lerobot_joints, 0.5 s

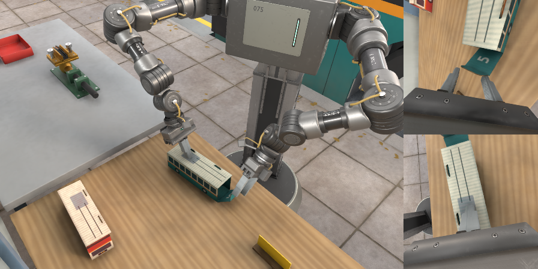R joints 92 34 -117 106 -39 -4 85, 519 -141 890, 13 41 -90, 96 -30 1, 0. L joints 85 23 -118 106 -32 -43 46, 579 78 875, 58 -29 -76, -72 25 -64, 51. Torso joints 770. Base. Camera 1218 244 1741, -66 -31 -69, -43 90 0
{"right_j1.pos": 91.7, "right_j2.pos": 34.2, "right_j3.pos": -117.3, "right_j4.pos": 106.3, "right_j5.pos": -38.7, "right_j6.pos": -4.4, "right_j7.pos": 85.3, "right_grip.pos": 0, "left_j1.pos": 85.2, "left_j2.pos": 22.6, "left_j3.pos": -117.8, "left_j4.pos": 105.6, "left_j5.pos": -32.2, "left_j6.pos": -42.5, "left_j7.pos": 45.8, "left_grip.pos": 46, "t1.pos": 770.1, "forward.pos": 0.0, "left.pos": 0.0, "turn_left.pos": 0.0}

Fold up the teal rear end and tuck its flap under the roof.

{"right_j1.pos": 91.0, "right_j2.pos": 33.8, "right_j3.pos": -117.6, "right_j4.pos": 105.6, "right_j5.pos": -38.6, "right_j6.pos": -4.5, "right_j7.pos": 85.0, "right_grip.pos": 0, "left_j1.pos": 85.0, "left_j2.pos": 22.5, "left_j3.pos": -117.8, "left_j4.pos": 104.9, "left_j5.pos": -31.9, "left_j6.pos": -42.0, "left_j7.pos": 45.4, "left_grip.pos": 46, "t1.pos": 769.6, "forward.pos": 0.0, "left.pos": 0.0, "turn_left.pos": 0.0}
